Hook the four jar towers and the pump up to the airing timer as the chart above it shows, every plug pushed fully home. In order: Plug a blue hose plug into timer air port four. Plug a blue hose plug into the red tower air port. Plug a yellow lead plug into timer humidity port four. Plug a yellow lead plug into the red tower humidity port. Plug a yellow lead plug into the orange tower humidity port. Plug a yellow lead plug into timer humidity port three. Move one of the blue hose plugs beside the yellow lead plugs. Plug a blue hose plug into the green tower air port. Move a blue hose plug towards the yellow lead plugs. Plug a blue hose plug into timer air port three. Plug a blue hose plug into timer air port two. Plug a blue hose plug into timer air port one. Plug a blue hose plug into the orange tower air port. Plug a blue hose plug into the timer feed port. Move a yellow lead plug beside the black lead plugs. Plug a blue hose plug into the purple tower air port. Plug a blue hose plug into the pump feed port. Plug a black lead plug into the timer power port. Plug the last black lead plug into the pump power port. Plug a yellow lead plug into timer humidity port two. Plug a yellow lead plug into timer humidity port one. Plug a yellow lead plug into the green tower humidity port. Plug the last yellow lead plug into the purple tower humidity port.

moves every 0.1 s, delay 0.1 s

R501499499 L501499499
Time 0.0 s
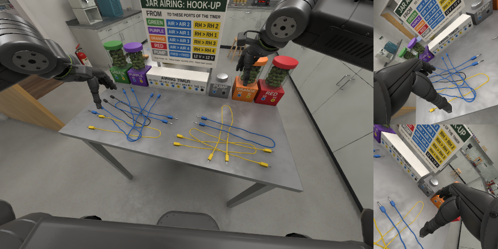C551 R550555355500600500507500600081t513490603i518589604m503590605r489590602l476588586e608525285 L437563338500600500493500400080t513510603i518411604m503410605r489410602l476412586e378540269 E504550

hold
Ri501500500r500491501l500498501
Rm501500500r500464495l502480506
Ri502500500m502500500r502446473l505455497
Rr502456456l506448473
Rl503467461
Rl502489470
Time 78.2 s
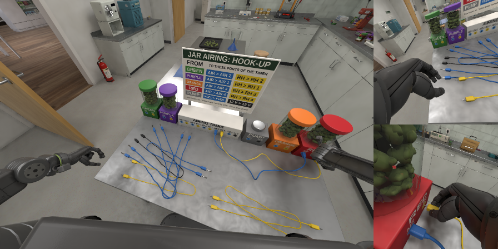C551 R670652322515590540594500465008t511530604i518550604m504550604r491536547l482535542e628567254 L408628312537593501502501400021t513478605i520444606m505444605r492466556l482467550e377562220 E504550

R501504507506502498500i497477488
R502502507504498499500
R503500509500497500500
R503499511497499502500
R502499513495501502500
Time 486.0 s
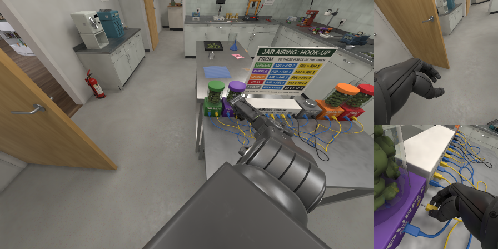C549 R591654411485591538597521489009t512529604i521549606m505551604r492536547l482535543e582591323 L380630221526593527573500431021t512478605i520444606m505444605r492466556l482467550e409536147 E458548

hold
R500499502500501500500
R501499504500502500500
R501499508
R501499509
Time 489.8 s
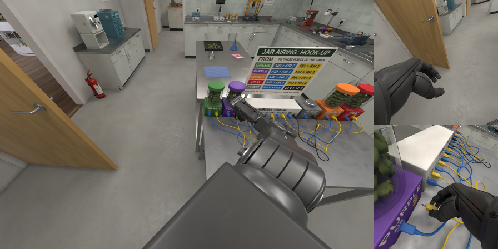C549 R591654409485592537597521488009t513529604i521550606m505551604r492536547l482535543e584591322 L380630221526593527573500431021t512478605i520444606m505444605r492466556l482467550e409536147 E458548

hold
hold
hold
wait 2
R501499502500502500500
R501499504
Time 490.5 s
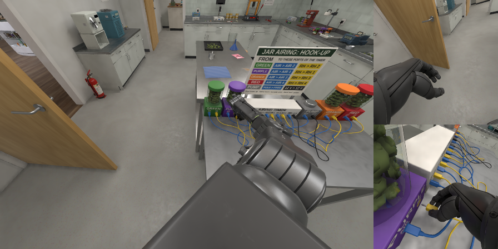C549 R591654411485592538597520488009t512529604i521550606m505551604r492536547l482535543e581591324 L380630221526593527573500431021t512478605i520444606m505444605r492466556l482467550e409536147 E458548

R501499508501502500500
R501499510
R501499508
Rt504521492m499490496
R500500504500500500500t506523490i497486494m499489495
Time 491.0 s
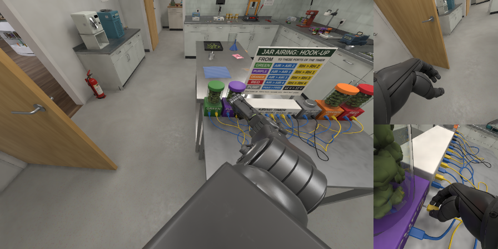C549 R591654414486591538597520486008t510529604i520549606m505551604r492536547l482535543e578591327 L380630221526593528573500431021t512478605i520444606m505444605r492466556l482467550e409536148 E458548

Rt507526489i497485494m499487495
Rt508527487i497484493m500487494
Rt509527487
R499501502
R499501496
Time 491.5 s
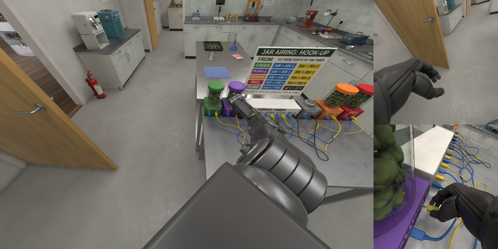C549 R591654414487592538597520486008t509530604i521548605m506551604r492536547l482535543e577591327 L380630221526593528573500431021t512478605i520444606m505444605r492466556l482467550e409536148 E458548

R498501488501499500500
R499500480501496500500e529495479
R500500473501494500500t507525489i495487494e535492475
R500498470501493501500t508526488i495486494
R499498471501493501500t508528487i495484493m498487494
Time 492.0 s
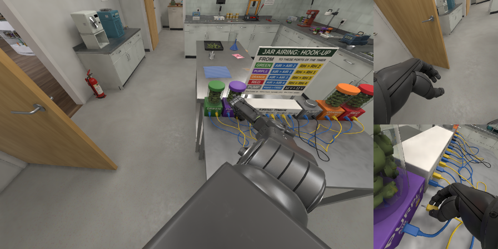C549 R591654408486591539597520489008t511529604i521549605m507551604r492536547l482535543e584590321 L380630221526593527573500431021t512478605i520444606m505444605r492466556l482467550e409536147 E458548

R499498482
R500500494500496501500
R500500503t503525489i500484493m498492496
R501500507t500520492i501486495m499495498
R501499506500500500500t499520492m499496498
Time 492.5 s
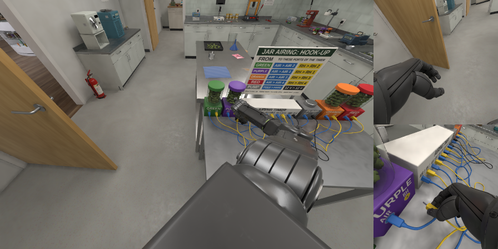C549 R591653403482591538598521496008t516529604i517550606m505548604r492536547l482535543e591588316 L380630221526593527573500431021t512478605i520444606m505444605r492466556l482467550e409536147 E458548

hold
Rt500520492m500494497
hold
R500500499
hold
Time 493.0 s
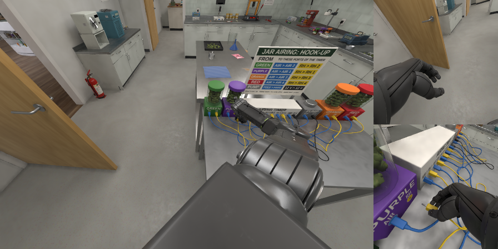C549 R591653404482591538598521496009t513529604i520550606m505550605r492536547l482535543e590588317 L380630221526593527573500431021t512478605i520444606m505444605r492466556l482467550e409536147 E458548

hold
hold
R500499499
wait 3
R501500505499503500500
R500499511498506500500
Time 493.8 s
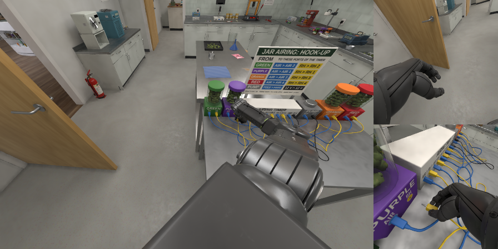C549 R591654404482591538598521495009t513529604i520550606m506551605r492536547l482535543e590589317 L380630221526593527573500431021t512478605i520444606m505444605r492466556l482467550e409536147 E458548

R500499517498506500500
R500499518
R500499514500502500500t502521492m499491496
Rt503524490i498486494m499489495
Rt502520492i498488495m499492496
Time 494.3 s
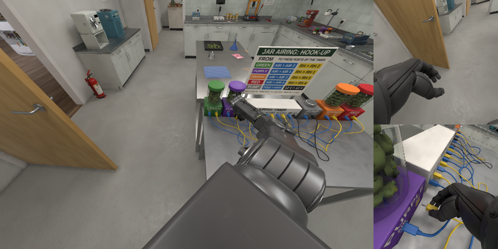C549 R591654410484591537597521489009t512529604i520549606m505551605r492536547l482535543e583590323 L380630221526593527573500431021t512478605i520444606m505444605r492466556l482467550e409536147 E458548

R501499500
hold
Rt503520492
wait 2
R501499502500502500500
R501498505500503500500
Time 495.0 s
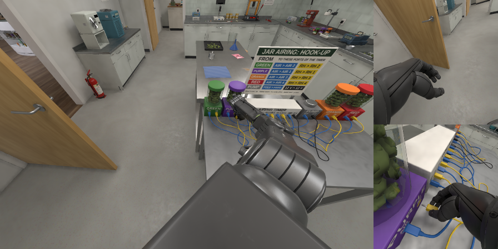C549 R591654411485591538597521489009t511529604i520549606m505551604r492536547l482535543e582590324 L380630221526593527573500431021t512478605i520444606m505444605r492466556l482467550e409536147 E458548

R501498509500503500500
R500499510
R500499508
Rt504521491i498488495m500491496
Rt505524490i498487495m500489495
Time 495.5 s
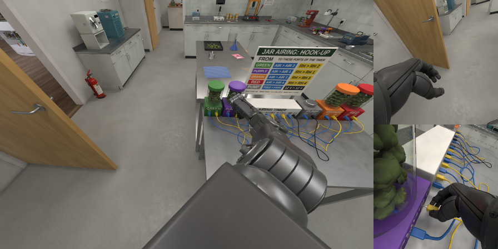C549 R591653414486591538597521486009t510529604i520549605m505551604r492536547l482535543e578590327 L380630221526593527573500431021t512478605i520444606m505444605r492466556l482467550e409536147 E458548

Rt506527488i498485494m500488494
Rt506528487m499487494
hold
Rt506528487
R499499501500501500500t507534482i494483492m499484492
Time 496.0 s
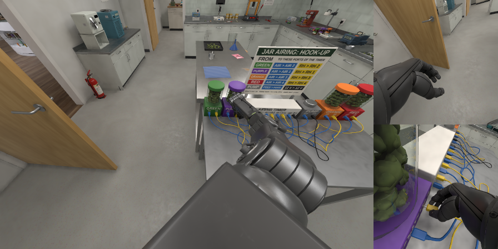C549 R591653414486591538597521486008t511529604i522548605m505551604r492536547l482535543e577590328 L380630221526593527573500431021t512478605i520444606m505444605r492466556l482467550e409536147 E458548

R498499502501504500500t509542472i493478488m499479488
R496500504502507500500t510543470i492477487m498478487
R496501506505506500500t510544469i492476487m496477486
R497502507507503500500i494475486
R500501508504498500500
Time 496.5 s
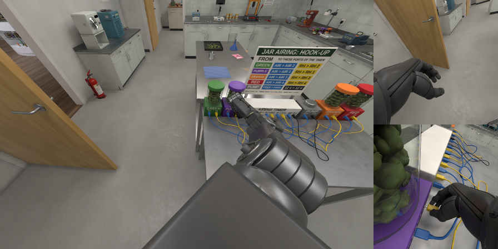C549 R591653415488591540596521481007t510530604i521549605m505551604r492536547l482535543e575591329 L380630221526593528573500431021t512478605i520444606m505444605r492466556l482467550e409536148 E458548

R501500509500496500500
R500499511497498500500
R498499512496500500500
R497500511498502500500t512543469m499477487
R497502509501501500500
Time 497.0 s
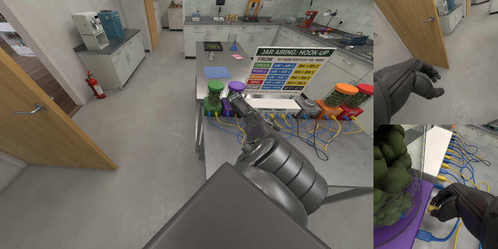C548 R591653418488591540596521482007t508530604i520548605m505551604r492536547l482535543e572590332 L380630221526593528573501431021t512478605i520444606m505444605r492466556l482467550e409536149 E458548

R498502507
R498502506501500501500
hold
hold
hold
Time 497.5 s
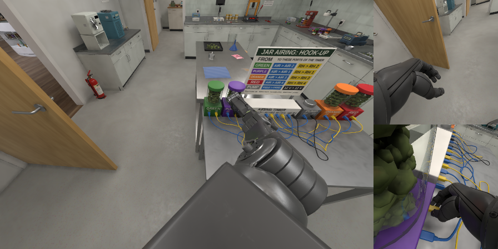C548 R591653418489590541596521481007t507531603i519549605m504551605r492536547l482535543e571590332 L380630221526593528573501431021t512478605i520444606m505444605r492466556l482467550e409536149 E458548

R499501503t509533482i497481492m500483492
R501500501t502511497i499494498m500495498
Rt500499500i501500500m500501500
R501499500t500499500i501501500
R502490495t501498500i500501500m500501500
R504478488i500502500m500502500
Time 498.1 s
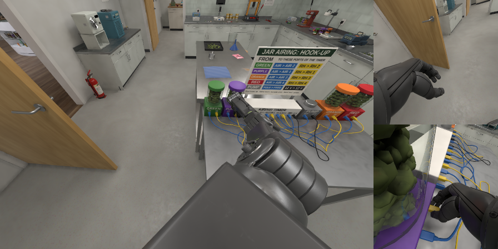C549 R591653417488590541596521481011t506528604i519550606m504553605r492536547l482535543e573590330 L380630221526593528573500431021t512478605i520444606m505444605r492466556l482467550e409536148 E458548

R506463475t502493500i500505499m500506500r500500501l500500501e550473478
R505454462t503494500r500499503e561458472
R495455455499492500500t504496500m501503500l500498504e560456467
R483463452499482499500m501499500r500499505l500499503e551465462
R473472454498472498500m501497500l501498503e541478459
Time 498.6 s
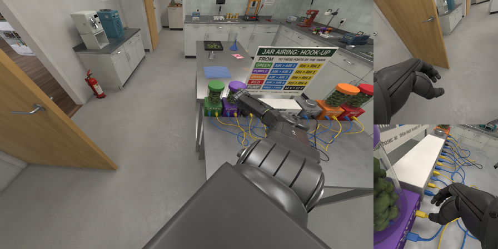C549 R593641408488590542596521482023t510522604i519556605m505559605r492535549l481534545e591581321 L380630221526593527573500431021t512478605i520444606m505444605r492466556l482467550e409536147 E458548

R468480459499464497500t502500500r500500503l501499502e532490458
R465487463500458496500l501499502e525500457
R463492466501455496500r500500502e519506458
R462494467501453496500l500500501e515510458
R461495467501453497500l500500501e510518457
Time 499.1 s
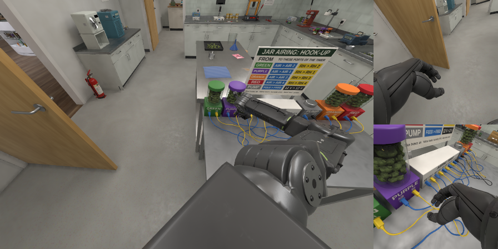C549 R581633392475591533595517527021t513522604i519556605m506556605r492535554l482532548e604577305 L380630221526593527573500431021t512478605i520444606m505444605r492466556l482467550e409536147 E458548

R461496468502453497500r500499501e504526457
R460497468503453497500l500501501e499530458
R460496468504452498500e495531460
R459496468504452498500e493528465
R459496469504452499500e495520472
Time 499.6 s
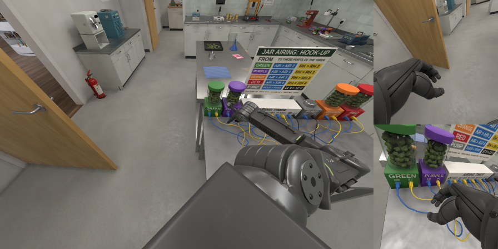C549 R565632379464592514561512578021t513522604i519556605m506556605r492534555l482533550e605586289 L380630221526593527573500431021t512478605i520444606m505444605r492466556l482467550e409536148 E458548

R459496469505452499500e496512479
R459497469505452500500e497509485
R459497469505452501500e499503492
R459497469504453501500e498504498
R459496469504453502500e499500505
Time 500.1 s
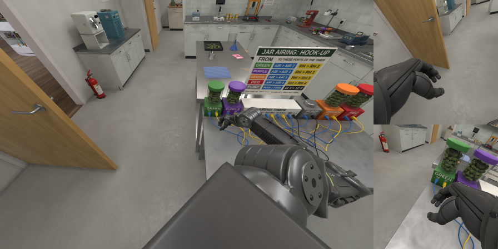C549 R548631367463593495502506600021t513522604i519556605m506556605r492534555l482533550e604592281 L380630221526593527573500431021t512478605i520444606m505444605r492466556l482467550e409536148 E458548

R460496470504455502500
R465497474503460502500
R473498480503469502500
R484498487501481502500
hold
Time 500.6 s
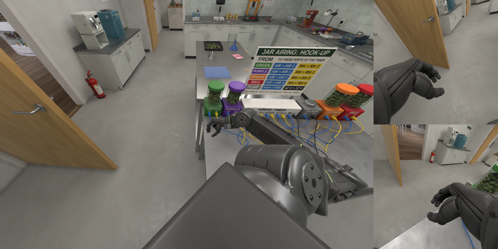C549 R534630355469593480448501585021t513522604i519556605m506556605r492534555l482533550e604591285 L380630221526593527573500431021t512478605i520444606m505444605r492466556l482467550e409536148 E458548

R497499497500496501500
hold
hold
hold
B498499497
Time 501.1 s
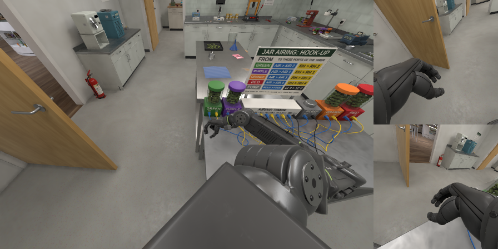C549 R532630354470593478440500580021t513522604i519556605m506556605r492534555l482533550e604590286 L380630221526593528573500431021t512478605i520444606m505444605r492466556l482467550e409536148 E458548

B489496486
B476491468
B463486451
B454484440
B450483436
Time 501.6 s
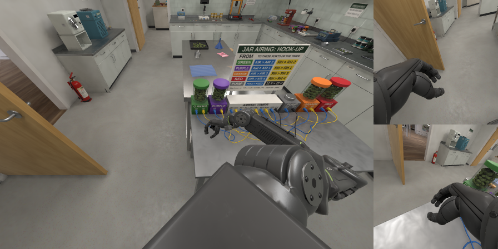C549 R533630353470593478440500580021t513522604i519556605m506556605r492534555l482533550e602590287 L381630221526593527573500431021t512478605i520444606m505444605r492466556l482467550e411536145 E458548

B453484439
B462486450
B475491466
B489495483
B497492486
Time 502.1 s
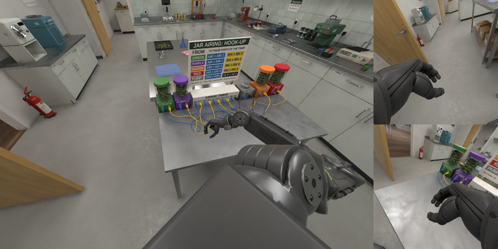C548 R531630354469592478440499580021t513522604i519556605m506556605r492534555l482533550e601590288 L379630221525593528573501431021t512478605i520444606m505444605r492466556l482467550e407536148 E458548

B500481474
B499467456
B498457443
B497453437
B498454439
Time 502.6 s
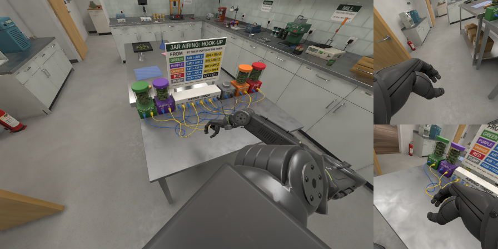C549 R533630354470593478440500580021t513522604i519556605m506556605r492534555l482533550e602590287 L381630221526593528573500431021t512478605i520444606m505444605r492466556l482467550e410536144 E458548

B498461447
B499472462
B500486481
hold
hold
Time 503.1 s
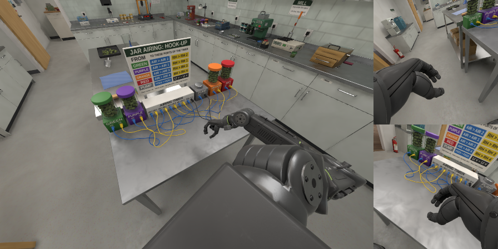C549 R531630353469592477440500580021t513522604i519556605m506556605r492534555l482533550e602590284 L379630220525593527573500431021t512478605i520444606m505444605r492466556l482467550e408536146 E458548

hold
hold
hold
hold
hold
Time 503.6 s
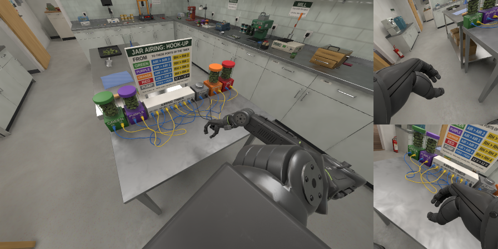C549 R532630354470593478440500580021t513522604i519556605m506556605r492534555l482533550e604590286 L380630221526593527573500431021t512478605i520444606m505444605r492466556l482467550e409536147 E458548

hold
hold
hold
hold
hold
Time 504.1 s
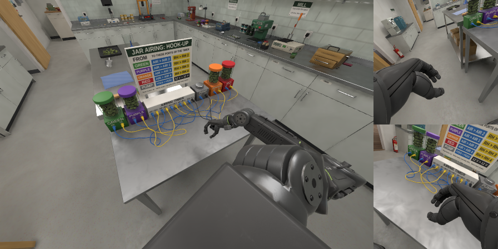C549 R532630354470593478440500580021t513522604i519556605m506556605r492534555l482533550e604590286 L380630221526593528573500431021t512478605i520444606m505444605r492466556l482467550e409536148 E458548

hold
hold
hold
hold
hold
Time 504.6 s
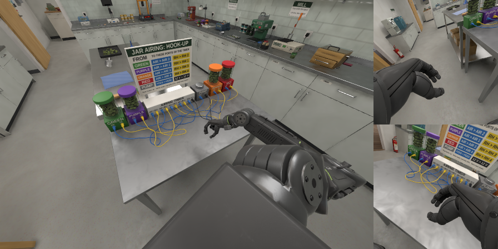C549 R532630354470593478440500580021t513522604i519556605m506556605r492534555l482533550e604590286 L380630221526593528573500431021t512478605i520444606m505444605r492466556l482467550e409536148 E458548

hold
hold
hold
hold
hold
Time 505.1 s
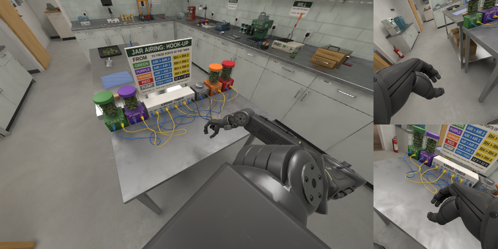C549 R532630354470593478440500580021t513522604i519556605m506556605r492534555l482533550e604590286 L380630221526593527573500431021t512478605i520444606m505444605r492466556l482467550e409536147 E458548

done
